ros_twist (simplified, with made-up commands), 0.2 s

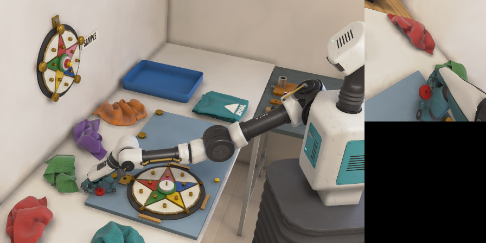R 706 -256 814, 0 0 -100, 100 -5 0, 29, tips 16 16 107, 16 77 107, 6 44 74, -10 40 66, -22 39 59. Base. Camera 621 958 1938, -14 -82 -55, -99 13 5

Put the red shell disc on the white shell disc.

twist: {linear: {x: 0.000, y: 0.000, z: 0.000}, angular: {x: 0.00, y: 0.00, z: 0.00}}
gripper: {position: 0.029}
thumb: {thumb_x: 0.000, thumb_y: 0.000, thumb_z: 0.000}
index: {index_x: 0.000, index_y: 0.000, index_z: 0.000}
middle: {middle_x: 0.000, middle_y: 0.000, middle_z: 0.000}
ring: {ring_x: 0.000, ring_y: 0.000, ring_z: 0.000}
little: {little_x: 0.000, little_y: 0.000, little_z: 0.000}
cmd_vel: {linear: {x: 0.000, y: 0.000}, angular: {z: 0.00}}
